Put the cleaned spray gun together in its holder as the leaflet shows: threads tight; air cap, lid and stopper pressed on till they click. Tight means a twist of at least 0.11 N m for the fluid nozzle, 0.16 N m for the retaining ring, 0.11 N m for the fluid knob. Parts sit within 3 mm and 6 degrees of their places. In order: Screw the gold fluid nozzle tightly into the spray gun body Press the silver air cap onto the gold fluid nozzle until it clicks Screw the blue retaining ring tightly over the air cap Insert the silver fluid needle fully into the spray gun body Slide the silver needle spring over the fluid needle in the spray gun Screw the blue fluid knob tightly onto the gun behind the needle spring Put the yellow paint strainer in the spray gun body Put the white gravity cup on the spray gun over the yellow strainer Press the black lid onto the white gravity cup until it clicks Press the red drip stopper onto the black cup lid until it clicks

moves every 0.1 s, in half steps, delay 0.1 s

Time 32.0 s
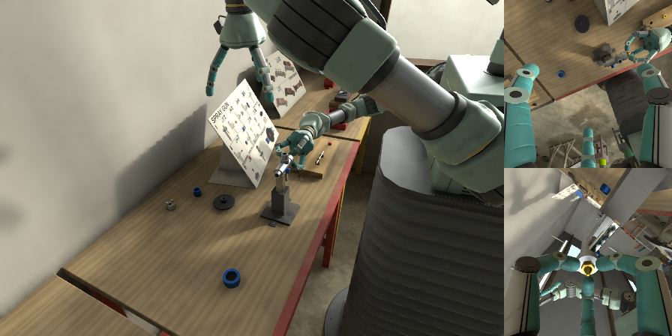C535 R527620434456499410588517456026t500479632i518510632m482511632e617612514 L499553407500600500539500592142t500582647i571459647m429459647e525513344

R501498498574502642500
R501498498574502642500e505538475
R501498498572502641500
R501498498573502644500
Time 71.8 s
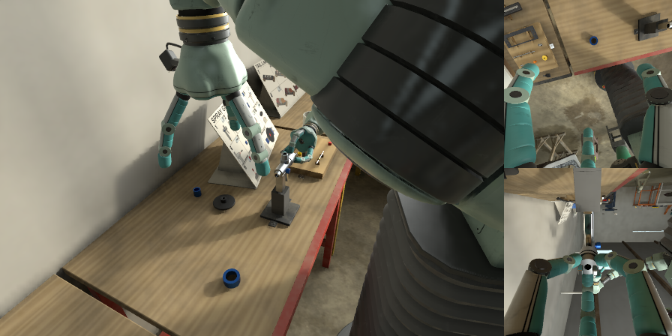C535 R529620438453502412575448458021t500481646i516510645m485508645e613575490 L491553341500600500520500598142t500582647i571459647m429459647e529513284

R495498484t501511495
R495498484t501511494
Rt501511495i487491493m512493494
Rt501512494i487490492m514492493
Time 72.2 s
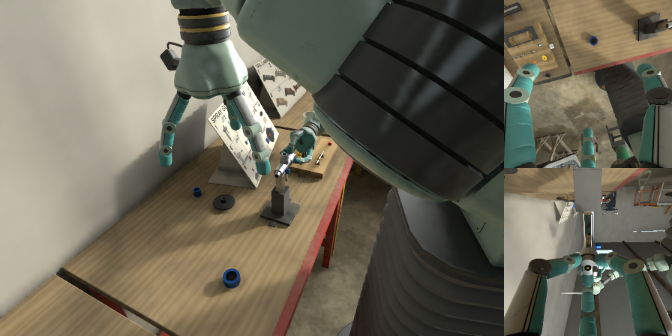C535 R528620437452502412575448458021t500482645i516510645m484509645e613575490 L491553341500600500520500598142t500582647i571459647m429459647e529513284

Rt501514494i485489491m516491492
Rt501514493m517491491
Rt501514494i484488491
Rt501514494
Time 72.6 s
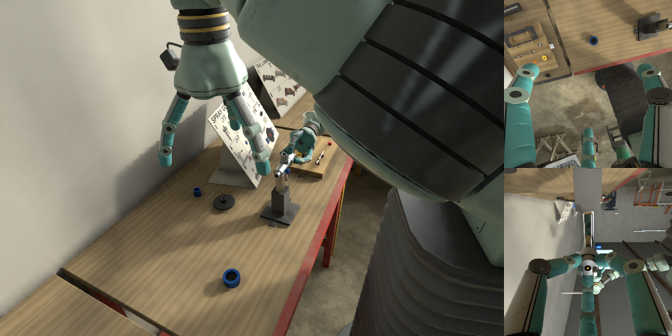C535 R528620437452502412575448458021t500482645i516510645m484509645e613575490 L491553341500600500520500598142t500582647i571459647m429459647e529514284

Rt501514494
R501498494t501514493i485489491
R504498500
R507498504500500500500t501513494i486489492m516491492
R508498507
hold
Rt501513494i485489491m514492492
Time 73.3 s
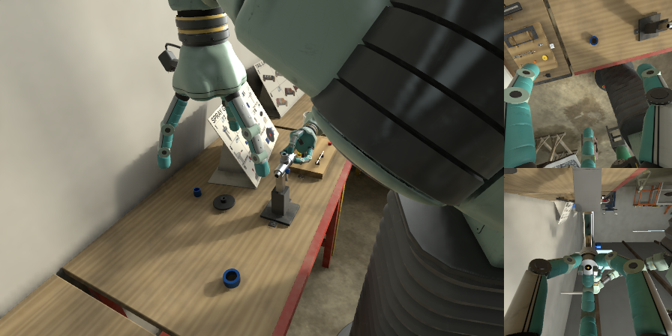C535 R528620437453502412575448458021t500482645i516510645m485509645e613575490 L491553340500600500520500598142t500582647i571459647m429459647e529514284

R503498502t501512494m514493493
Rt501512494i486490492m513493493
Rt501512494m512493493
Rt501512494
Rt501509496i490493495m509495496
Rt500503499i496497499m503498499
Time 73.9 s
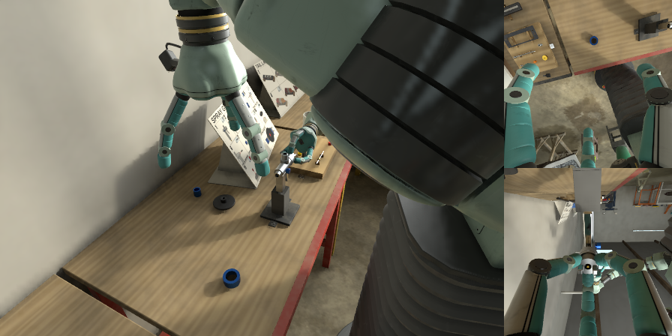C535 R529620438452502412575448458021t500481646i517509646m485509645e613576490 L491553340500600500520500598142t500582647i571459647m429459647e529513284

R505498503t500499500i501500500m499500500
Rt500498500i502501500m498501500
R506496506t500497499i503502499m498502499
R509496512t500496499i503502499m497502499
R514496520t500495500i504503500m494504500
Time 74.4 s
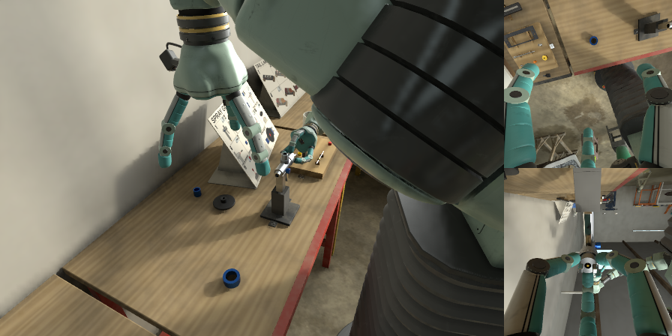C535 R529620439452502412575448458026t500478646i519511646m483510646e614576490 L491553341500600500520500598142t500582647i571459647m429459647e529513284

R520496530t500496501i504502501m494503501
R523496533t500497501
R519496527i502501501m498501501
hold
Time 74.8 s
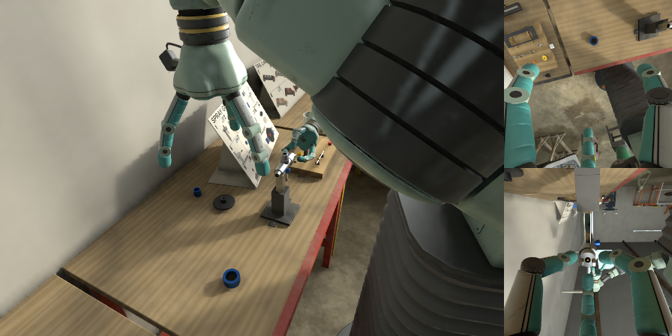C535 R531620443452502412574448458037t500473646i523513646m477513646e616575491 L491553341500600500520500598142t500582647i571459647m429459647e529513284

hold
hold
hold
R511474513516498512500t500496500i504502500m496502500 L520516477506500501500
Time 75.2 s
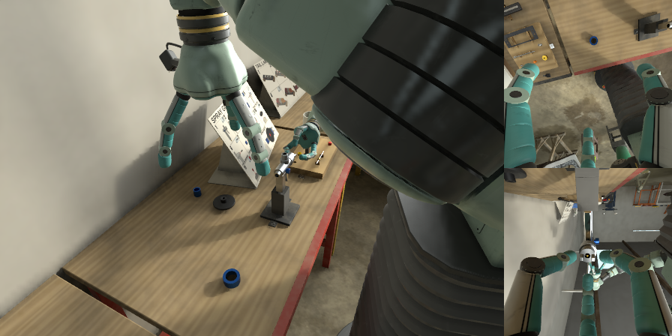C535 R533620445452502412575448458039t500473646i524514647m476514647e617575491 L491553341500600500520500598142t500582647i571459647m429459647e529513284

R515446522535498524500t500492500i506504500m493504500 L540538458513500501500
R504404505557492541500 L568566428522500501500
R486372467575488554500 L588586405530500501500
R461364423588480563500t500499500i502501500m499501500e514450503 L601602390534500501500
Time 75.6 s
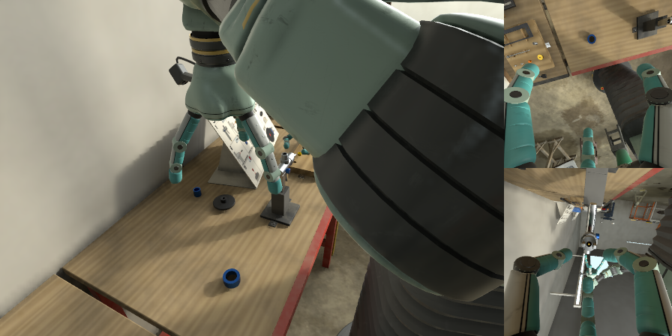C535 R534613447453511412581465453053t500465646i529517647m470517647e622572491 L496559335500600506520494598142t500582647i571459647m429459647e528518274

R441370389595474567500e470446499 L610610383538500501500
R424394365597466568500e418438495 L612614382538500501500
R413418350595460567500e379422487 L613614385538500501500
R409442341594452565500 L601602398532500500500
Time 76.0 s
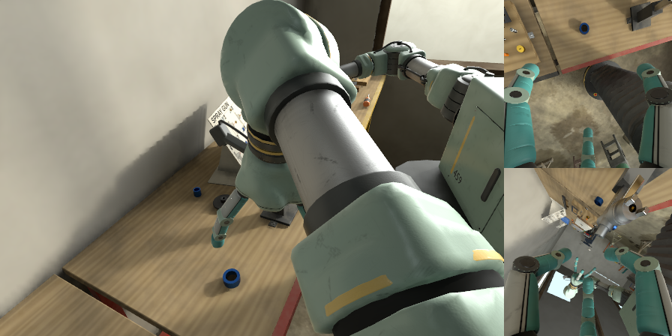C535 R525596431457537417590516460054t500465646i530518647m470518647e621565491 L512575319498597525520476595142t500582647i571459647m429459647e532536244

R407458335592446561500 L586582417527500501500
R407470331591438558500 L559554444518500501500
R405482330589432555500
R405496330585426548500
